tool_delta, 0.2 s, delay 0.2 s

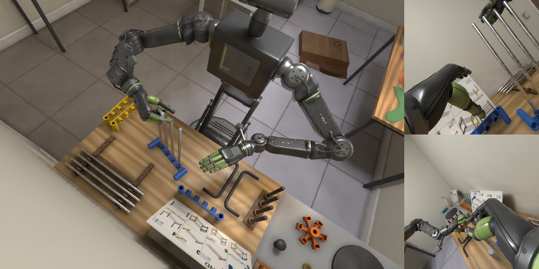R -39 620 389, 93 37 -7, -6 -2 -100, 7, tips 15 31 125, 15 63 126, 6 44 74, -10 40 66, -22 39 59. L 120 804 281, -69 64 -34, 58 76 29, 96, tips 15 12 123, 21 -106 124, 4 -106 125, -13 -107 122, -28 -104 102. Base. Camera 1037, 10 89 45, 99 -11 0

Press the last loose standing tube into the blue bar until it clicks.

R523516508501500502501t500500500i500500500m500500500r500500500l500500499 L501499500i500500500m500500500
